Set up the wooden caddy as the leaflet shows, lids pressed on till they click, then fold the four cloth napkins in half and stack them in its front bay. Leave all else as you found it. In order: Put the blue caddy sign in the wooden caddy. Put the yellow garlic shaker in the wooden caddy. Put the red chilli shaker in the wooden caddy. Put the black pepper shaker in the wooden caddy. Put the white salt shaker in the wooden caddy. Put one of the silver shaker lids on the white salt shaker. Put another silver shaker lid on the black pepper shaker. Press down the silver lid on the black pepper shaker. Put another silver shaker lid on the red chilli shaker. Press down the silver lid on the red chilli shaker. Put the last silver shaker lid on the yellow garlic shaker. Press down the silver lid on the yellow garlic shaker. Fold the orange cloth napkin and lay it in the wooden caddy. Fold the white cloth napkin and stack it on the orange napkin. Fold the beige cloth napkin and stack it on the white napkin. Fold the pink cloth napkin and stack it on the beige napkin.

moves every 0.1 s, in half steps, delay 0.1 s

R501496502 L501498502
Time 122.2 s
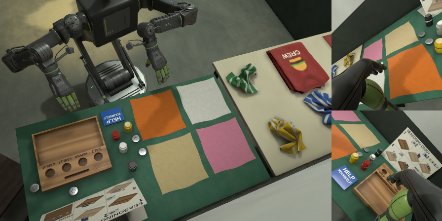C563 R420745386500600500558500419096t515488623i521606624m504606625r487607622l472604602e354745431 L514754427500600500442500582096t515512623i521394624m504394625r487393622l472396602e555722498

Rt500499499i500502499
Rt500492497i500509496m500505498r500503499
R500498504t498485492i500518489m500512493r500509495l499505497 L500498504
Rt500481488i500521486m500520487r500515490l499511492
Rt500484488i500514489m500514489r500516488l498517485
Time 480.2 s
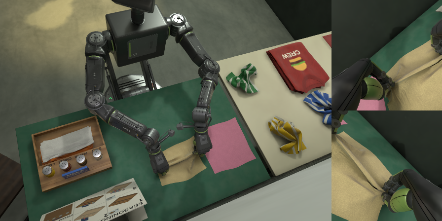C563 R525800322501600500548499412000t519549620i524563626m506555624r490542556l478542551e447753383 L568787338499600499470501596000t516451622i526452625m506452623r490457556l478458551e583750434

R493514508i498485496m500494497
R493508508t498506497
R493502508
R494496506
R495486503
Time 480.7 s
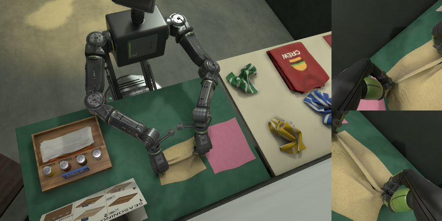C563 R525799322499600502548502412000t518548621i523560626m505554624r490542556l478542551e447752383 L568787338499600499470501596000t516451622i526452625m506452623r490457556l478458551e583750434

R496478502501498502500
R498474501
R498474501t499508497m500495498
R498470501501500502500
R498470501
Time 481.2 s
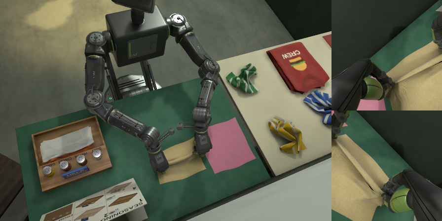C563 R524793322498600502549503413000t518547621i523559626m506554624r490542556l478542551e448749383 L568787338499600499470501596000t516451622i526452625m506452623r490457556l478458551e583750434

R498470501501498502500
R497472499m500495497
R498482501
hold
R499498503
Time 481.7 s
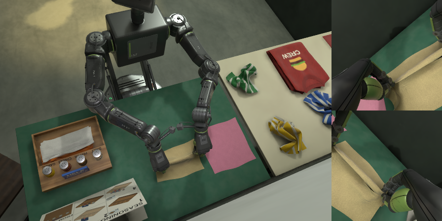C563 R524788322497600503550504413000t518547621i523559626m506554624r490542556l478542551e448747383 L568787338499600499470501596000t516451622i526452625m506452623r490457556l478458551e583750434

hold
R499496503 L499496503
R500486500497500499500 L497486504500504500500
R500474500496500497500 L498474505502508499500
R500460500496500497500 L499462507501508497500
R501448502495500496500 L497452506501506497500
R500442504 L498446508
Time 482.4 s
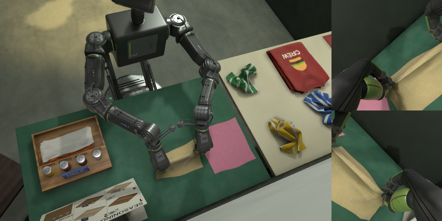C563 R524780321500600500550500413000t518547621i523559626m506554624r490542556l478542551e447744383 L567780338500600500475500597000t516451622i526452625m506452623r490457556l478458551e583747434

R497440506e504468503 L497440511
R496438514e501464502 L494446517e503472505
R492442523 L490452528e512474509
R487454535 L486462542e525484516
R482472546 L479478553e532496521
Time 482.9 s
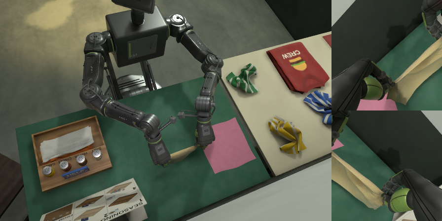C563 R521765327500600499550499413000t518547621i523559626m506554624r490542556l478542551e444737383 L564766346501600500476501597000t516451622i526452625m506452623r490457556l478458551e586740436

R480480555 L478484556
R479492557 L480494555
R477498558 L481500556
R479496557 L480498555
R479496557 L478498556
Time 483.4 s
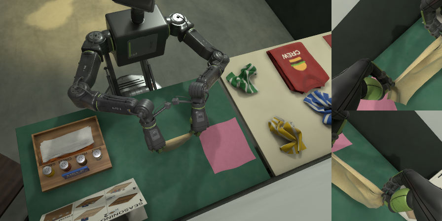C563 R515764342500600499550499413000t518547621i523559626m506554624r490542556l478542551e432735384 L558765360501600499476501597000t516451622i526452625m506452623r490457556l478458551e595741442

R477498558 L479498557
R477498558503500501500 L481498556
R479498557 L478498556
R479498557 L478498556e516494516
R477498558e473496508 L478500556
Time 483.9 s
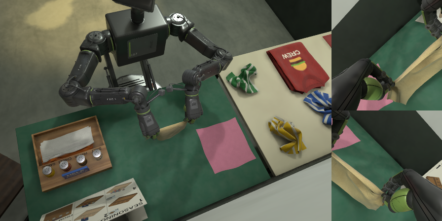C563 R509764358500600499550500413000t518547621i523559626m506554624r490542556l478542551e424736385 L552766375500600499476501597000t516451622i526452625m506452623r490457556l478458551e600742447

R477496558e473492508 L481498556
R479496557e476496506 L480496555
R482500554502500499500e479496507 L481500552
R483500548e481498506 L482500546
R485498538 L486498537
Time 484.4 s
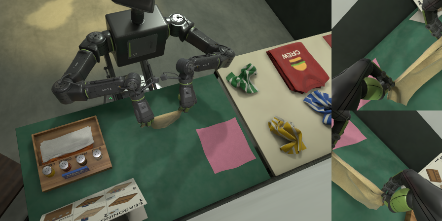C563 R503764372500600499550499413000t518547621i523559626m506554624r490542556l478542551e417735387 L547765389500600499476501597000t516451622i526452625m506452623r490457556l478458551e603742450

R489498529 L490498528
R495498516 L495500516
R499498507
hold
hold
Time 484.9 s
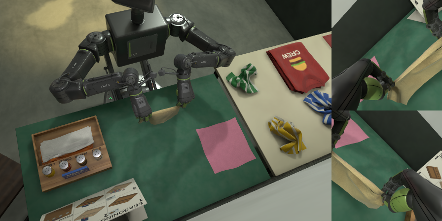C563 R502764375500600500550500413000t518547621i523559626m506554624r490542556l478542551e416735388 L546766392500600500476500597000t516451622i526452625m506452623r490457556l478458551e603742451

hold
hold
hold
hold
hold
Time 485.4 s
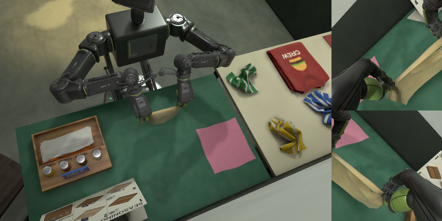C563 R502764375500600500550500413000t518547621i523559626m506554624r490542556l478542551e416735388 L546766392500600500476500597000t516451622i526452625m506452623r490457556l478458551e603742451

hold
B500498500
B498493500
B496485500
R494498501 B493476500
B491468500
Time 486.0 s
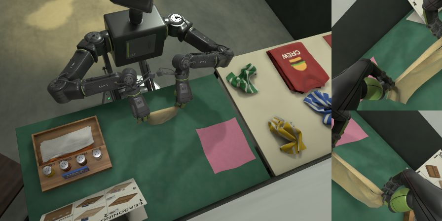C563 R495764374500600500550500413000t518547621i523559626m506554624r490542556l478542551e410735387 L539766391500600500476500597000t516451622i526452625m506452623r490457556l478458551e597742450

B489462500
B487456500
B486450500
B485445500
B483441500
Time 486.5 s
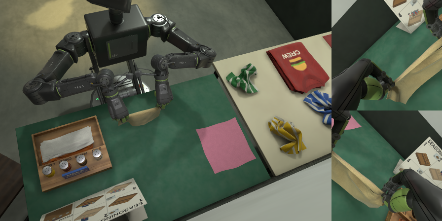C563 R470764371500600500550500413000t518547621i523559626m506554624r490542556l478542551e383735384 L514766388500600500476500597000t516451622i526452625m506452623r490457556l478458551e571742447

B482438500
B481435500
B481434500
B481435500
B482435500
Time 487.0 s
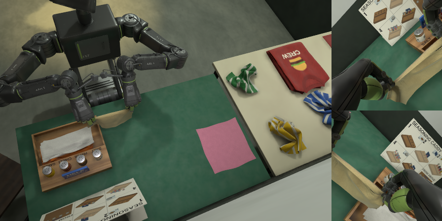C563 R433764367500600500550500413000t518547621i523559626m506554624r490542556l478542551e347735380 L477766384500600500476500597000t516451622i526452625m506452623r490457556l478458551e534742444

B482436500
B483439499
B483443499
B485448500
B486453501
